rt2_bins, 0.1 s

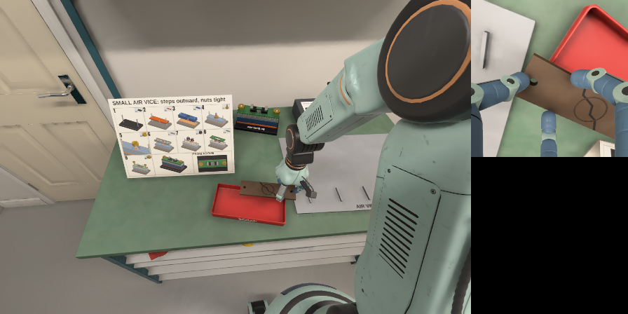R 374 4 80, -1 -1 -100, 20 98 -1, 52, tips 0 -32 146, 31 16 146, -30 16 146. Base. Head -5 52. Camera 44 203 700, 61 -5 -79, -9 -100 0

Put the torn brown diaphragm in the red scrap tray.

0 125 145 125 128 127 127 189 128 128 128 128 128 128 128 128 128 128 128 128 128 128
